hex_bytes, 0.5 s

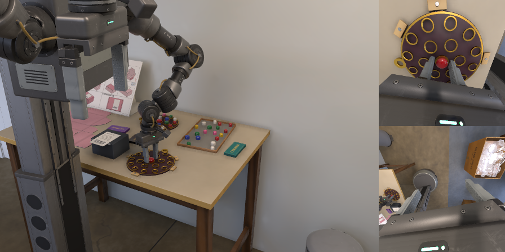R -128 187 510, 0 100 0, -30 0 -96, 110. L -156 754 1315, 0 100 0, -71 0 -70, 36. Base. Camera 779, 0 42 91, 100 0 0

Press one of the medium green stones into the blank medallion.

8008008008008008000007FE7DF752800800800AC4800800800
